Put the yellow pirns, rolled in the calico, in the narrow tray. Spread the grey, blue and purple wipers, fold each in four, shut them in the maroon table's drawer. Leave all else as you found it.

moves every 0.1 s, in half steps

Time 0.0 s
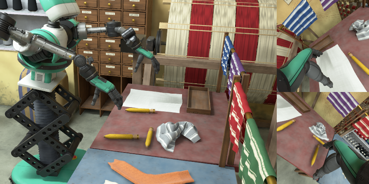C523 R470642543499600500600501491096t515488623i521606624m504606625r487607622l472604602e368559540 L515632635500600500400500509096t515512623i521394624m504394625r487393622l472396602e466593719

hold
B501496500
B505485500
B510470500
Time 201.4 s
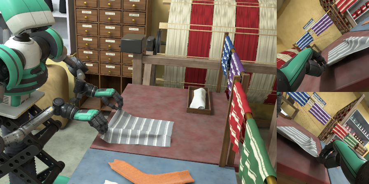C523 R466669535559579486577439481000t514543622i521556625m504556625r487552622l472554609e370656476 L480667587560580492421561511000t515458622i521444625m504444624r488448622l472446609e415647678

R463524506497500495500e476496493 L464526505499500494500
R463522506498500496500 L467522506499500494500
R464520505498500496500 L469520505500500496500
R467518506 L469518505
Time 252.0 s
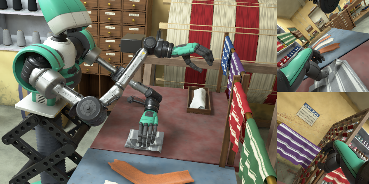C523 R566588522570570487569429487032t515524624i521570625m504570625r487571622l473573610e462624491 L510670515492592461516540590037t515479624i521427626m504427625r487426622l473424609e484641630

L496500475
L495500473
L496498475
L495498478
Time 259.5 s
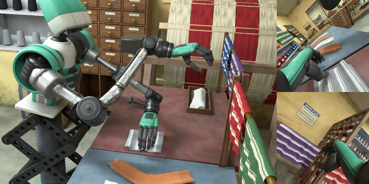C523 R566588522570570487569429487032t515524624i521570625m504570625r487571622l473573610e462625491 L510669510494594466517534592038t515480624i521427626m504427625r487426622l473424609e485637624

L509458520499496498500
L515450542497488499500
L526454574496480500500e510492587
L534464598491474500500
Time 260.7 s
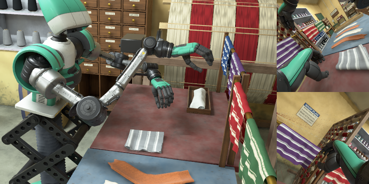C523 R566588523570570487569429487032t515524624i521570625m504570625r487571622l473573610e462624491 L532647562518588456469548582038t515480624i521427626m504427625r487426622l473424609e477632674

L541456555493466495500
L540452545492464493500
L538452537492464493500
L538452532492464493500
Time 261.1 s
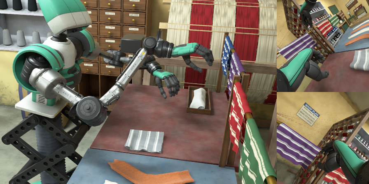C523 R566588522570570487569429487032t515524624i521570625m504570625r487571622l473573610e462625491 L541637571533584457452554569038t515480624i521427626m504427625r487426622l473424609e473631680

L537450528494466492500
L538450525493466490500
L539448527493464490500
L539448527491464491500
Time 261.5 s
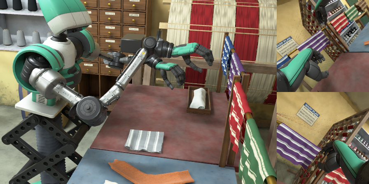C523 R566588522570570487569429487032t515524624i521570625m504570625r487571622l473573610e462624491 L550627577548579462440561552038t515480624i521427626m504427625r487426622l473424609e473633679

L543446525492464493500
L550442521494464492500
L559434514494466489500
L566432505494468489500
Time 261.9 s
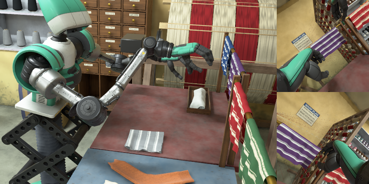C523 R566588522570570487569429487032t515524624i521570625m504570625r487571622l473573610e462624491 L561614581560574470434567533038t515480624i521427626m504427625r487426622l473424609e477635671

L571432496495474491500
L571434489498478492500
L571436485499482494500e546464437
L570436483499484494500e542458439
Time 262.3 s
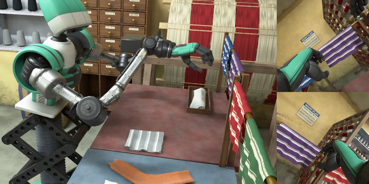C523 R566588522570570487569429487032t515524624i521570625m504570625r487571622l473573610e462624491 L576601580567571478432570522038t515480624i521427626m504427625r487426622l473424609e486630658

L569436481498484492500e538456439
L566440483500486491500
L557450483501488493500
L545458487500490496500
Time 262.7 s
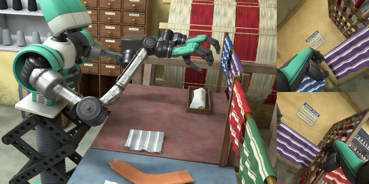C523 R566588522570570487569429487032t515524624i521570625m504570625r487571622l473573610e462625491 L588590577572568485434573515038t515480624i521427626m504427625r487426622l473424609e493622647

L531472490500492496500
L520482494
L510492497
hold
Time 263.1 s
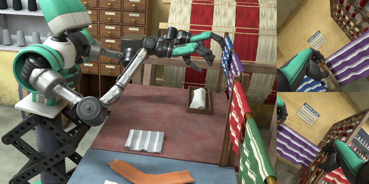C523 R566588522570570487569429487032t515524624i521570625m504570625r487571622l473573610e462625491 L592586576573567486434574513038t515480624i521427626m504427625r487426622l473424609e495618642

hold
hold
R504498500t500497500i500503500m500503500r500503500l500503500 L502498499
R509498500 L506496499
R520498499 L514494497
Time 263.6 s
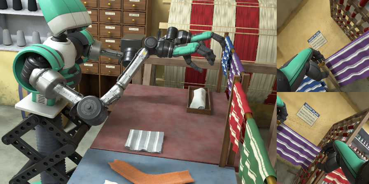C523 R568588522570570487569429487036t515521624i521573625m504573625r487573622l473575610e463624492 L593586576573567486434574513038t515480624i521427626m504427625r487426622l473424609e495617642

R529498498499500498500 L520494496
R539496497 L528492492
R546494498500500496500 L532490492
R553492497 L536488492
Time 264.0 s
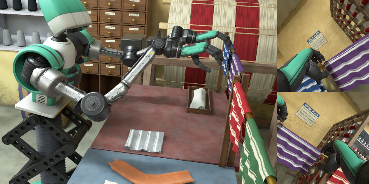C523 R576587522571569487568428487037t515521624i521573625m504573625r487574622l473576610e465622495 L599584574573567486434574513038t515480624i521427626m504427625r487426622l473424609e496614638

R555494498498500496500 L535492493
R554492496498500496500 L530496493
R553494497 L525504496
R551496498500500496500 L520506496
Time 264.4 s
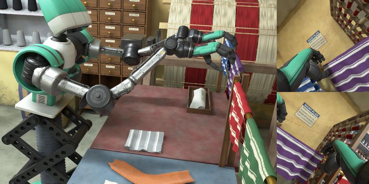C523 R587586521572568486567427488037t515521624i521573625m504573625r487574622l473576610e469617500 L605585573573567486434574513038t515480624i521427626m504427625r487426622l473424609e496610633

R548498497 L519508497
R540502494 L519506497
R531508495 L517508498
R527510495 L514508497
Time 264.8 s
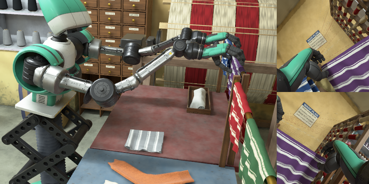C523 R595587520573567486566426488037t515521624i521573625m504573625r487574622l473576610e472612505 L609586572573567486434574513038t515480624i521427626m504427625r487426622l473424609e496608630

R523512497 L512510498
R519512497 L508510498
R512514498 L500510500
R504514500 L496510502
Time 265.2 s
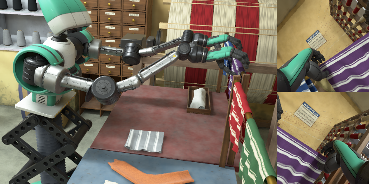C523 R599590520573567486566426488037t515521624i521573625m504573625r487574622l473576610e473611508 L610588572573567486434574513038t515480624i521427626m504427625r487426622l473424609e496608629

R498512501 L495508503
R496510500 L496508500
R496508500 L496504500
L498504501
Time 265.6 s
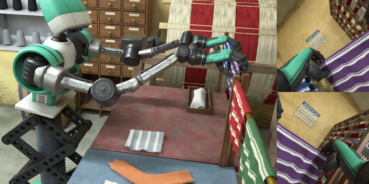C523 R599592520573567486566426488038t515521624i521573625m504574625r487574622l473576610e473613507 L610590572573567486434574513038t515480624i521427626m504427625r487426622l473424609e496610630

R497502499
hold
Rm500499500
hold
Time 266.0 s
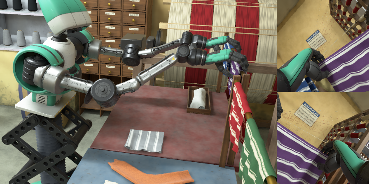C523 R598592520573567486566426488038t515521624i521574625m504574625r487574622l473576610e473613507 L610590572573567486434574513038t515480624i521427626m504427625r487426622l473424609e496610630

Ri500499500m500498500
hold
hold
Ri500498500
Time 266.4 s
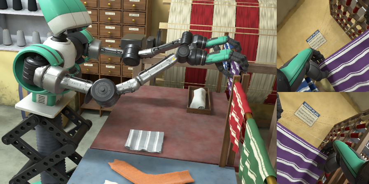C523 R598592520573567486566426488039t515521624i521574626m504574626r487574622l473576610e473613507 L610590572573567486434574513038t515480624i521427626m504427625r487426622l473424609e496610630

Rm500497500
hold
R496500502 L496498500
R494500501m500497499 L494496501
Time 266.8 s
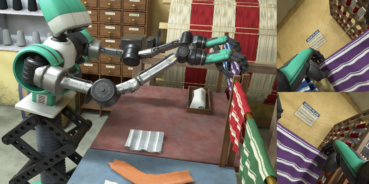C523 R598592520573567486566426488039t515521624i521574626m504575626r487574622l473576610e473613507 L609590572573567486434574513038t515480624i521427626m504427625r487426622l473424609e496610630

R492498502i499498499 L492496502
R492496502m501496498 L492496502
R489496501i499497499m501495498 L491496500
R489498501 L491494500
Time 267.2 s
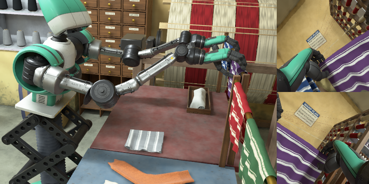C523 R596591520573567486566426488038t515521624i520573625m505574625r487574622l473576610e472614506 L608589572573567486434574513038t515480624i521427626m504427625r487426622l473424609e496611631

R491498500i500497500m500496499e494502489 L492496502
R493500499 L492498502
R492502502i501498500 L491500500
R492502502 L491502500
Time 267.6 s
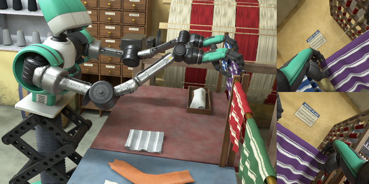C523 R595591520573567486566426488036t515520624i521572625m504572625r487574622l473576610e471614505 L606589573573567486434574513038t515480624i521427626m504427625r487426622l473424609e496612632

R492504502m500498500 L492502502
R494504501i500501500 L495504503
R494504501m499500500 L494504501
R494504501i500502500m499501501 L494506501
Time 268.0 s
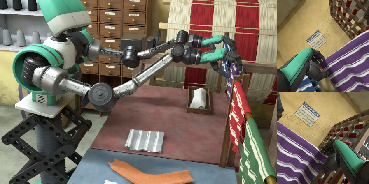C523 R593592521573567486566426488036t515520624i521573625m504571624r487574622l473576610e471616504 L605589573573567486435575513039t515480624i521426626m504425626r487426622l473424609e496613634

R489502501m500502501 L489504501i500502499
R486498503 L486502503e499504514
R480494504m500501500 L480500504m500503499e499506519
R473494505m500501500 L473496505
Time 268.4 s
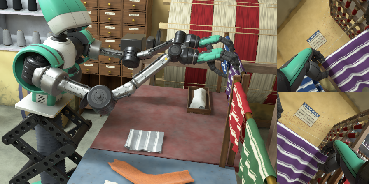C523 R590592521573567486566426488037t515520624i521574625m504573625r487574622l473576610e470618502 L601590574573567486434574513038t515480624i521428625m504427625r487426622l473424609e495615636

R477496503 L479496502i500499501m500501500
L489494501m500499501
Lm500499500
hold
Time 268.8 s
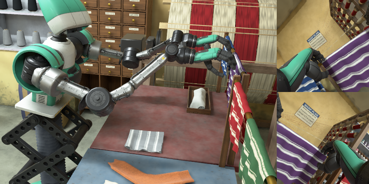C523 R588592521573567486566426487038t515520624i521574625m504573625r487574622l473576610e469619501 L599589574573567486434574513038t515480624i521426626m504427625r487426622l473424609e495616638

hold
hold
hold
R498498501
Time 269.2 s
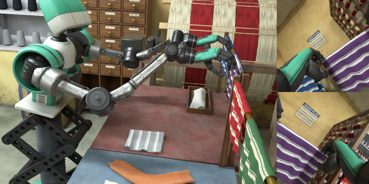C523 R588591521573567486566426488038t515520624i521574625m504573625r487574622l473576610e469619501 L599589574573567486434574513038t515480624i521426626m504427625r487426622l473424609e495616638

hold
hold
hold
hold
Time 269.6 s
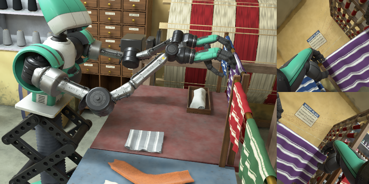C523 R588591522573567486566426488038t515520624i521574625m504573625r487574622l473576610e469619501 L599589574573567486434574513038t515480624i521426626m504427625r487426622l473424609e495616638

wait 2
R498500501497498499500t500499500i500501500m500501500r500501500l500501500 L498502501502500499500t500501500i500499500m500499501r500499500l500499500
R496504502493498499500 L497504499506500499500
R494508501485496501500m500501500 L494510501513502495500m500499500
R494512501478496501500 L491512500521506493500
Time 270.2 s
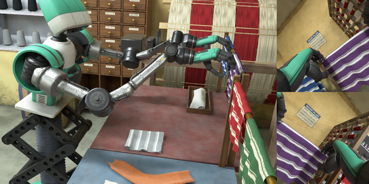C523 R587592522573566484566425492039t515520624i521574625m504574625r487575622l473576610e468620500 L599590574574566489435575516040t515481624i521426626m504426626r487425622l473423609e495616639

R491516500470494500500 L489520501528508489500
R488522504464492501500 L489520501533508489500
R488524502461492503500 L488524499536508487500
R488526504461492503500 L487522500539508488500
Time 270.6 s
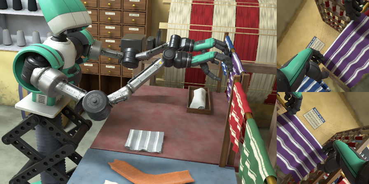C523 R585596522574562472567427513039t515520624i521574625m504574625r487575622l473576610e466621496 L597594575579562499443574536040t515481624i521426626m504426625r487425622l473423609e494618643

R489524501460492501500e485498472 L487526500539510488500
R490524503460492501500 L489524501539508488500
R489524501460492501500 L491526500538508486500
R490526503458492502500 L491524500538508486500
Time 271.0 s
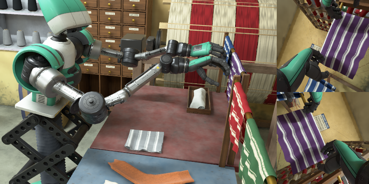C523 R583601522575553460566434537039t515520624i521574625m504574625r487575622l473576610e463621491 L595599575584553511452565558040t515481624i521426626m504426625r487425622l473423609e493618648

R492524502458494502500 L491526500539508488500e499492523
R492522502460494501500 L491524500539506488500e500490521
R494524501461494503500 L491524500538506486500e499492519
R494524501459496504500 L493522499538506486500
